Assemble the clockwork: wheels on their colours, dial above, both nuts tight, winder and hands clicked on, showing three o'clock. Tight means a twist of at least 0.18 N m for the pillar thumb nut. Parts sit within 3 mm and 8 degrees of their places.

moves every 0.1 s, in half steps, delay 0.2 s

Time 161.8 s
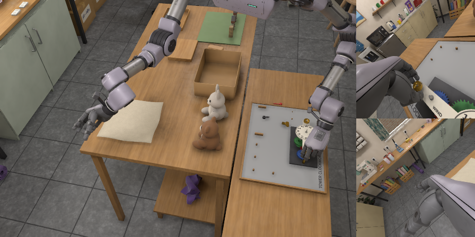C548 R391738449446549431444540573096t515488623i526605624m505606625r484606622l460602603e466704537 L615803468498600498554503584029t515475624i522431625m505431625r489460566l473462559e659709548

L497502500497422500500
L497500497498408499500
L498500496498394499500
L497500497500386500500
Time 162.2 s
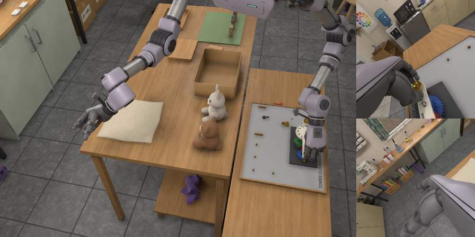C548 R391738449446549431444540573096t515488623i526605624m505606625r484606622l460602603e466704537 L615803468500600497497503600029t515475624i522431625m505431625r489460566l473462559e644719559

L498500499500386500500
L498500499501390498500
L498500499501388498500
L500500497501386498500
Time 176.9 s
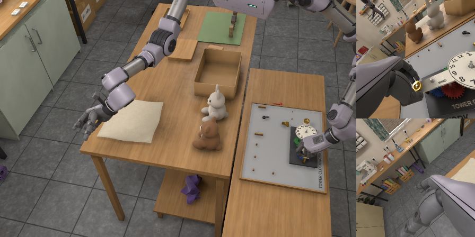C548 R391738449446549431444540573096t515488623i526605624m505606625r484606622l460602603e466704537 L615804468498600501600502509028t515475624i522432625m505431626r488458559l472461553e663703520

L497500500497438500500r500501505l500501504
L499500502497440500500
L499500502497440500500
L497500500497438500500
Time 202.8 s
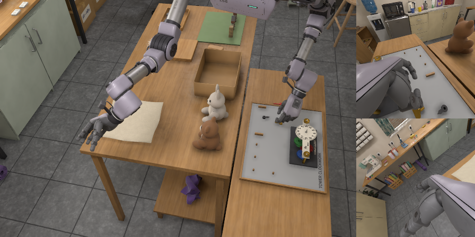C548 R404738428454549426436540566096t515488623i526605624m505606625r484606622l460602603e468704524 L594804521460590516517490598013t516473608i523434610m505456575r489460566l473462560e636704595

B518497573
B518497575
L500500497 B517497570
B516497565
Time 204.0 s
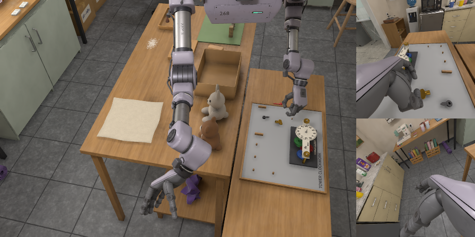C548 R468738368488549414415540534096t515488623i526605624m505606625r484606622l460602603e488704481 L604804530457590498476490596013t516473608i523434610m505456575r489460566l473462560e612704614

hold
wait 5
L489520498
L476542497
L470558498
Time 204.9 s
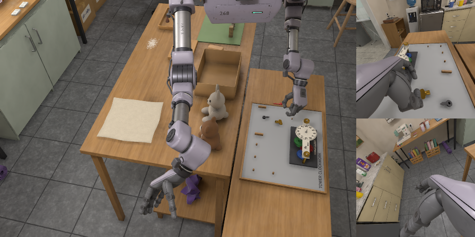C548 R468738368489549414415540534096t515488623i526605624m505606625r484606622l460602603e488704482 L603806530457590498476490597013t516473608i523434610m505456575r489460566l473462560e611705614

L473562498502500501500
L480554499
L487542500
L492532501
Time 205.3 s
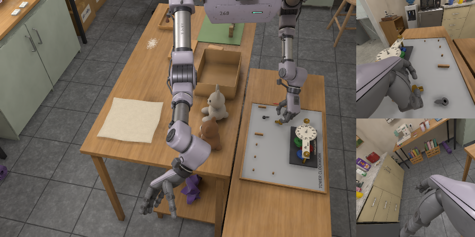C548 R468738368489549414415540534096t515488623i526605624m505606625r484606622l460602603e488704482 L597818529456590498476490596013t516473608i523434610m505456575r489460566l473462560e605713608

L494526500
L496516499
L499510502
L500504500
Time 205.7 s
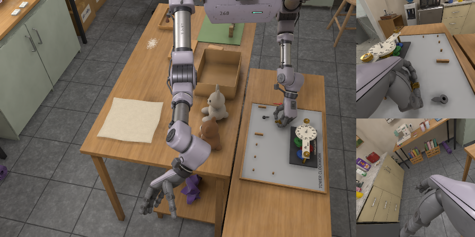C548 R468738368489549414415540534096t515488623i526605624m505606625r484606622l460602603e488704482 L596824529456590499476490596013t516473608i523434610m505456575r489460566l473462560e604716605

hold
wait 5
Lt500497500i500503500
Lt500495500i500505500
Li500505500
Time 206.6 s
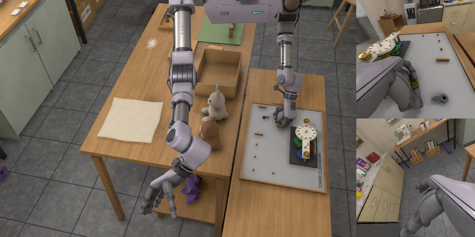C548 R468738368489549414415540534096t515488623i526605624m505606625r484606622l460602603e488704482 L596824529456590499476490596013t516473608i523434610m505456575r489460566l473462560e604716604

Li500505500
Li500505500
Lt500498500i500505500
Lt500497500i500505500
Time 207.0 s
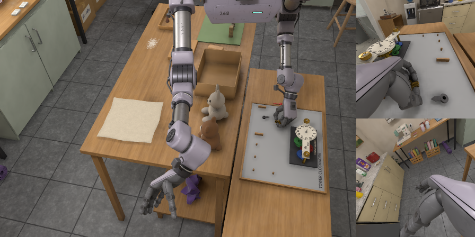C548 R468738368489549414415540534096t515488623i526605624m505606625r484606622l460602603e488704482 L596824529456590499476490596005t516469608i522440610m505456575r489460566l473462560e604716604

L500502500t500501500i500501500
Lt500498499i500502498m500500499l500500499
Lt501495498i500504497m500500497r500500497l500500497
Lt501494497
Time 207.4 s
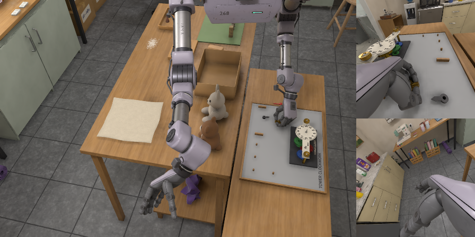C548 R468738368489549414415540534096t515488623i526605624m505606625r484606622l460602603e488704482 L596824529456590499476490596003t516468609i522443610m505456575r489460566l473462560e604716604

L500502500t501494498i500505498m500500497r500500497l500500497
Lm500500497r500500497l500500498
Lm500500497l500500498
Lt500495498m500500497r500500497l500500498
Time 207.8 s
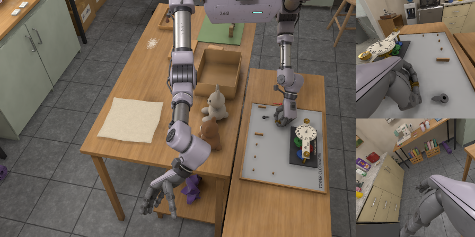C548 R468738368489549414415540534096t515488623i526605624m505606625r484606622l460602603e488704482 L596824529456590498476490596001t516467608i522444609m505456571r489460562l473462556e604716604

Lm500500497r500499497l500500498
hold
Lm500500497r500499498l500499498
hold
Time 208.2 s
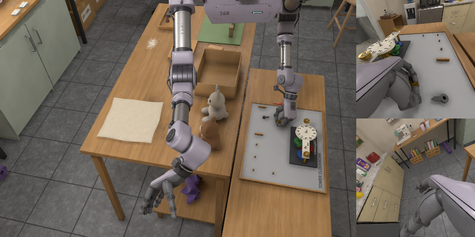C548 R468738368489549414415540534096t515488623i526605624m505606625r484606622l460602603e488704482 L596824529456590498476490596001t515467608i522444609m505456567r489460559l473462554e604716604

hold
L500486500m500499498r500499499l500499499
L500472500
L501456498501496508500
L503444497501490520500t502494498i500506497r500499499l500499499
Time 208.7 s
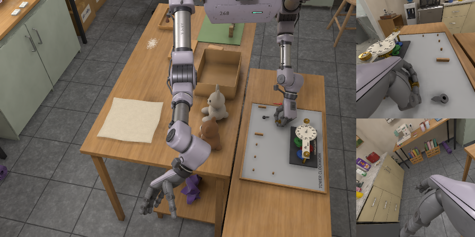C548 R468738368489549414415540534096t515488623i526605624m505606625r484606622l460602603e488704482 L596823529456590499476490596001t515467608i522444609m505456564r488458557l473461552e604716605

L508438491505488528500
L509440487508488531500
L511444481512488532500
L511452478517488533500
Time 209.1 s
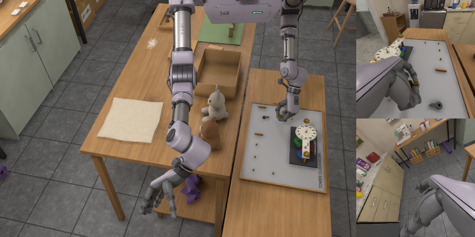C548 R468738368489549414415540534096t515488623i526605624m505606625r484606622l460602603e488704482 L596812529446584497472485595001t515466608i522445609m505455563r488457556l472460551e609710610

L512458476519490533500
L512462474521492531500
L512468471522492530500
L511472472525490527500
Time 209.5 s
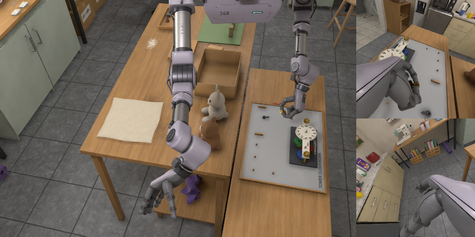C548 R468738368489549414415540534096t515488623i526605624m505606625r484606622l460602603e488704482 L598801524427569500469467589001t515466608i522445609m505455563r488457556l472460551e624707609

L512472471526490525500
L511476472527490524500
L511480472529488522500
L511482472528488519500
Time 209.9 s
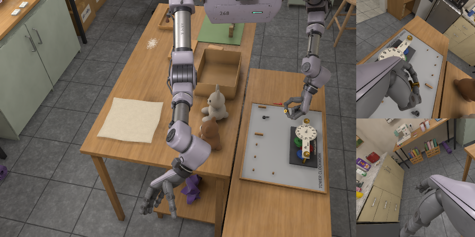C548 R468738368489549414415540534096t515488623i526605624m505606625r484606622l460602603e488704482 L600793519414552505472446579001t515466608i522445609m505455563r488457556l472460551e638706602

L511484472530488518500
L511484472530486518500
L509486474530484518500
L510490477529484515500
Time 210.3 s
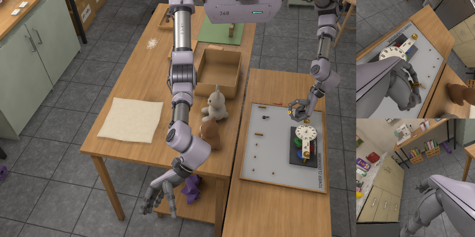C548 R468738368489549414415540534096t515488623i526605624m505606625r484606622l460602603e488704482 L602789513407536507476426563001t515466608i522445609m505455563r488457556l472460551e647706594

L510490477529484515500
L510490477529484515500
L510492477531484513500
L508494478531484513500
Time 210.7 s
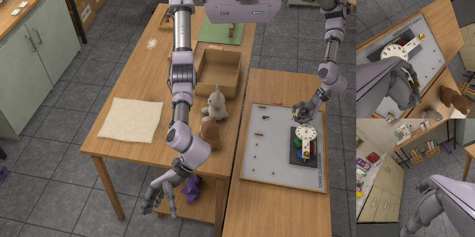C548 R468738368489549414415540534096t515488623i526605624m505606625r484606622l460602603e488704482 L604786507403523501480412542001t515466608i522445609m505455563r488457556l472460551e653707587

L508494478531482513500
L508494478531482513500
L507496480531482513500
L507496480529482512500
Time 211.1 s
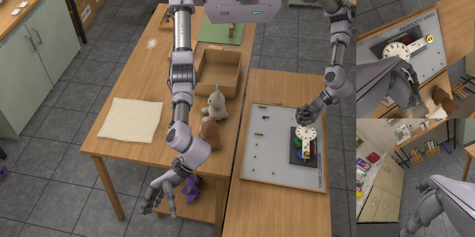C548 R468738368489549414415540534096t515488623i526605624m505606625r484606622l460602603e488704482 L606783501401512491487402515001t515466608i522445609m505455563r488457556l472460551e657708579

L509498481529482512500
L509498481529482512500
L506498481532482512500
L506498481531482513500
